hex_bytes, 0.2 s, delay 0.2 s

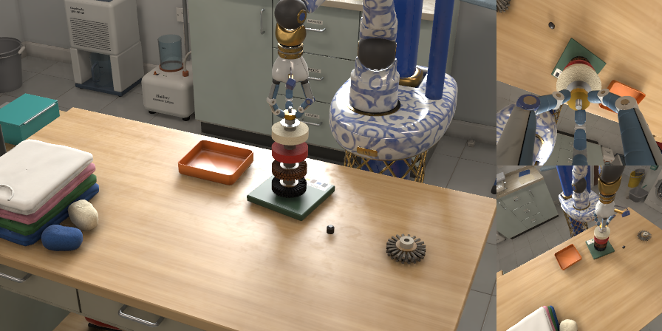R 87 847 1663, 0 100 1, -85 0 52, 27, tips 0 -23 145, 18 12 145, -16 11 145. Base. Camera 1105, -1 52 86, 100 2 0

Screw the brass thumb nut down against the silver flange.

8058068027FE7F0D56E9A800800800800800800800800800800800800
